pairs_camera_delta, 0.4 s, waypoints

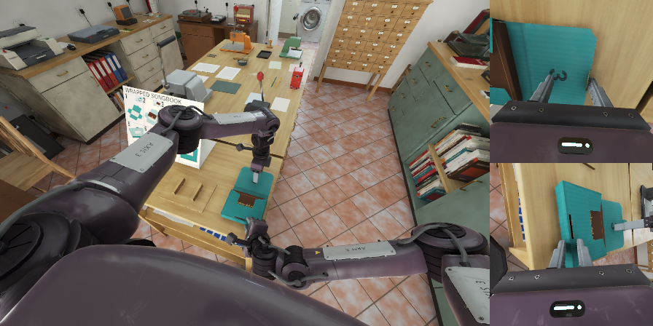R 14 224 639, -18 -12 98, 28 -96 -6, 20. L 60 50 786, -2 68 73, 32 -69 65, 63. Base. Head 20 52. Camera 670, 0 -62 -79

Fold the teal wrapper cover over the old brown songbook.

R: position x=+0 y=+1 z=+1 rotation rx=-0.2 ry=+0.1 rz=+0.1 grip=-1 | L: position x=-3 y=-17 z=-38 rotation rx=-2.4 ry=-0.5 rz=+0.4 grip=-1 | base forward=+0 left=+0 turn_left=+0.0 | head pan=-0.1 tilt=+0.0
